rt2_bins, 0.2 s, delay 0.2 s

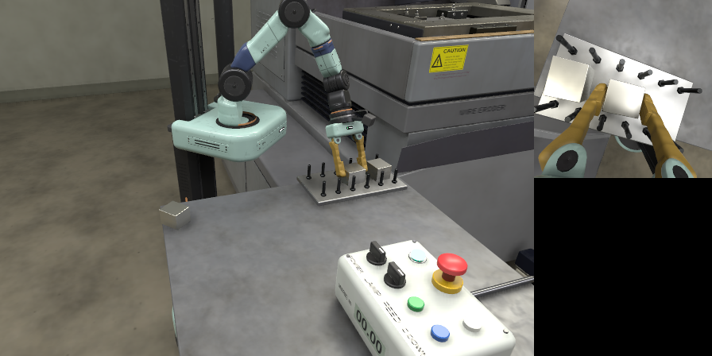R 368 50 43, 35 -29 -89, -63 -78 0, 49. Camera 602 -849 520, -41 77 -49, 88 47 -1

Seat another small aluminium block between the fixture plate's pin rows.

0 128 128 128 128 128 128 92
